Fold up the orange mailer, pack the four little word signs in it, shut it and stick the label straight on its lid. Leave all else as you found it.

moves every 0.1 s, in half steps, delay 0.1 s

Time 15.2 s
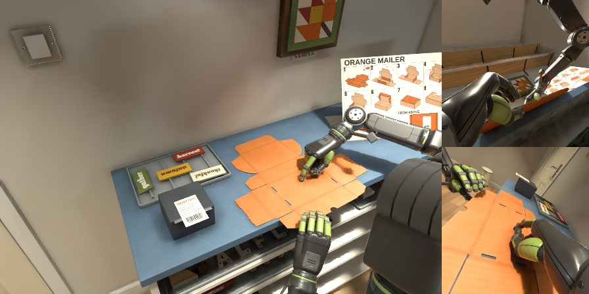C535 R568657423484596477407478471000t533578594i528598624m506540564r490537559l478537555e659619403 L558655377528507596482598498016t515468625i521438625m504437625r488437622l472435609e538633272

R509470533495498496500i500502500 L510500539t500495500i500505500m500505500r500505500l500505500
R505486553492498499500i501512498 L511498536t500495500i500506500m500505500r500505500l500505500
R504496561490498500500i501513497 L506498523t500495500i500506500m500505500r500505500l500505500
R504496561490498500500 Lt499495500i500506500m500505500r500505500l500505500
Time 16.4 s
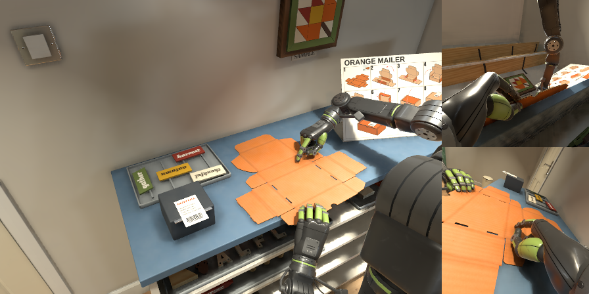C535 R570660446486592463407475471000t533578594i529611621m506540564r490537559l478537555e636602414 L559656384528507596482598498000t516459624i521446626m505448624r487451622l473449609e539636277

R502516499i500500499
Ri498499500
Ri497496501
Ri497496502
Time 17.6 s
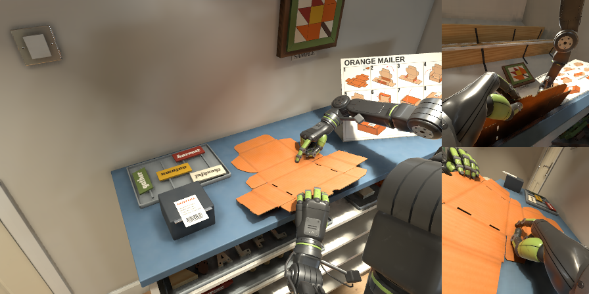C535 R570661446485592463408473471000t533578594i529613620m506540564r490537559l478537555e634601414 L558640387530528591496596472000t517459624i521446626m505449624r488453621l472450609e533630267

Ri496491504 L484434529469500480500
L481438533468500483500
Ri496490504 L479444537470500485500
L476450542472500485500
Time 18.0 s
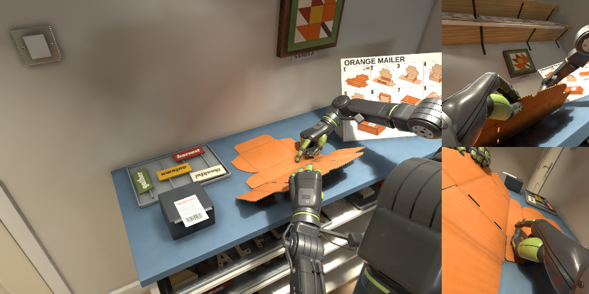C535 R570661446484592463408473471000t533578594i529612621m506540564r490537559l478537555e634601414 L554628394535544582508586450000t517459624i521445626m505449624r488454621l472450609e523627269

L473454546472500485500t501469484i498523489m500505498r500501499
Ri496490503 L471462550472500485500
L471468552472500485500
Ri496490503 L472476551475500488500
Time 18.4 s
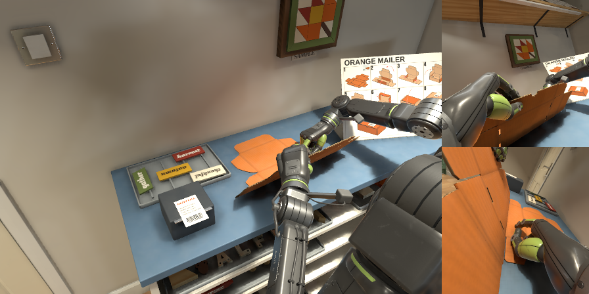C535 R570661446484592463408473471000t533578594i529611621m506540564r490537559l478537555e634601414 L548619403541556572518572433000t517458624i521445626m505449624r488454620l472450609e511625282

L475484547479500491500
Ri497490503 L477492543481500491500
R504508499 L480498538483500493500
R504486499 L486504529485500493500
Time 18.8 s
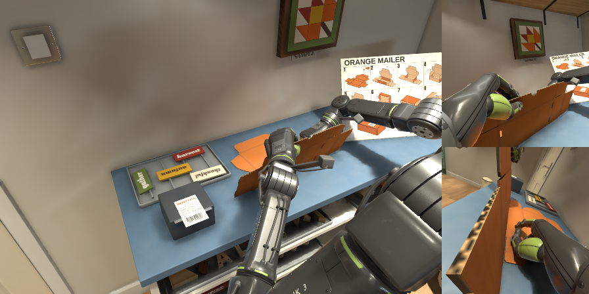C535 R570661446485592463408473471000t533578594i528610621m506540564r490537559l478537555e634601414 L543616411546562564523561424000t518457624i521444627m505449624r488455620l472450609e502620293

R508458501501500492500 L491510521489500495500t498471485i498526488r501501500
R525422519504500488500i499494502 L493508517490500497500
R546390534507500485500i502505499 L493498515493500497500i498524488m500507496r501505498
R563372537513502484500i503508498e563460531 L492496516492500496500
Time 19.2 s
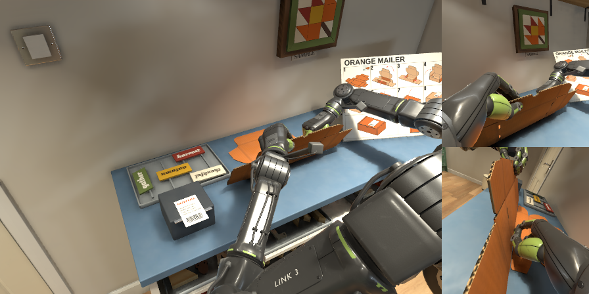C535 R575646451492594466406481471000t533578594i526602624m506540564r490537559l478537555e643600417 L541617416548565559525554420000t517458624i520446626m504448625r488452622l472450609e499618298

R573368527520502483500i503508497e577458529 L488496521488500494500
R579372508527502483500 L485496528484500492500m501506497r502506497
R582382491530500484500 L481498533480498489500
R583404476531496488500 L476502542474498487500
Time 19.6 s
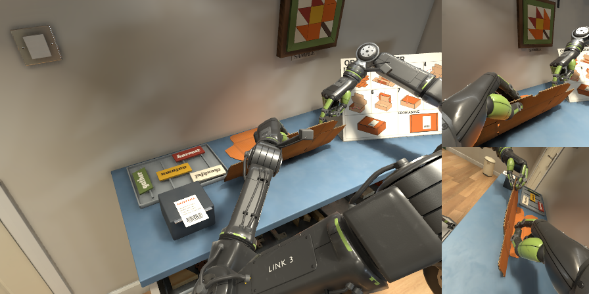C535 R590622455502598482404496471000t533578594i529610621m506540564r490537559l478537555e657594421 L538617420552567553528545415000t517459624i521446626m504448624r488452622l472450609e496615303

R576430469530492491500 L471504552468500483500i498521490
R545464478517492493500 L465510559466500483500
R514490492 L465526561462500480500
L464540564459500480500
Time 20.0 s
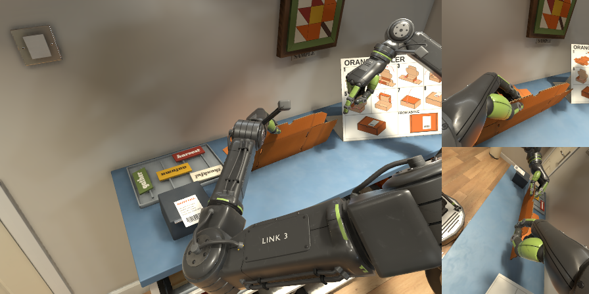C535 R603609451508600500406507467000t533578594i529610621m506540564r490537559l478537555e672590420 L532615432562569536532519407000t519459624i523446626m505449624r488453621l472450609e492606321

R496502505498500501500 L466554566457500481500t501468482i496520490r500502499
L471566560459500483500
L480572551459500483500
L489564537464500486500t493477487m500505497
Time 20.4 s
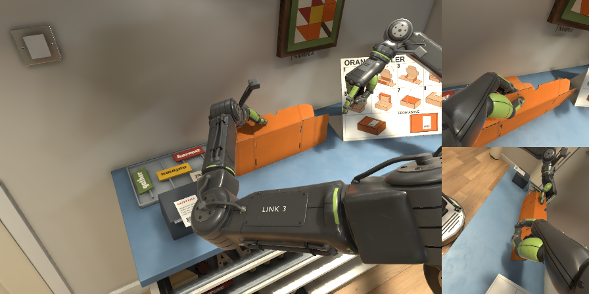C535 R602610452508600499406507467000t533578594i529610621m506540564r490537559l478537555e672590420 L524620445574565518533489406000t530450619i525441627m505450623r488455620l472450609e497600339

L499560523470502492500
L507550507482502498500
R502498496
hold
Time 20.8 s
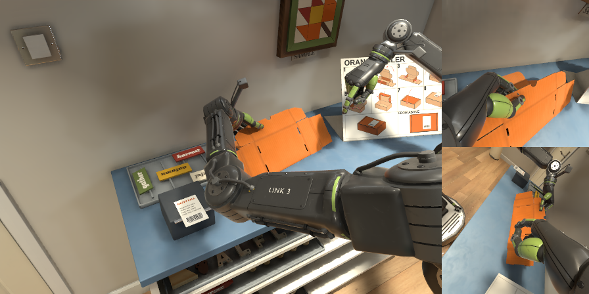C535 R603610452507600499406507467000t533578594i529610621m506540564r490537559l478537555e673590420 L524628449577563508531474408000t530449619i524441627m505452622r488455620l472450609e501599346

hold
hold
hold
R497498500
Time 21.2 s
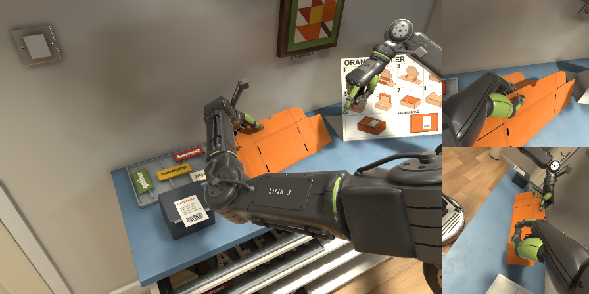C535 R603610452507600499406507467000t533578594i529610621m506540564r490537559l478537555e673590420 L524628448577564508531475408000t531449619i524441627m505452622r488455620l472450609e501599346

R497498500
hold
hold
L509480479514500510500m500502499
